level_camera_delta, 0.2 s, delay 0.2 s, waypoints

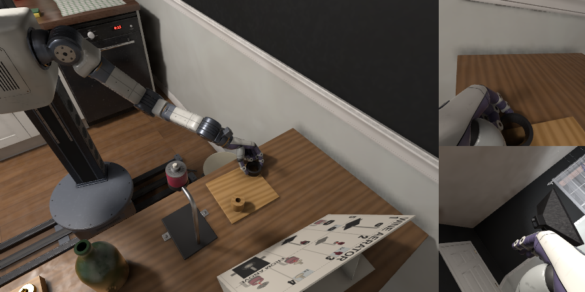R -499 169 363, 100 -5 -6, -7 -43 -90, 96, tips 15 -12 123, 21 106 124, 4 106 125, -13 107 122, -28 104 102. L 141 752 573, 38 71 -60, -84 0 -54, 35, tips 15 -12 124, 15 -80 125, 6 -44 73, -10 -40 65, -21 -39 59. Camera 780, 1 74 67, 100 -2 0

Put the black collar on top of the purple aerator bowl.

R500500500 L497478498500502500485t500489499i501511499m500500495r500500496l501499496
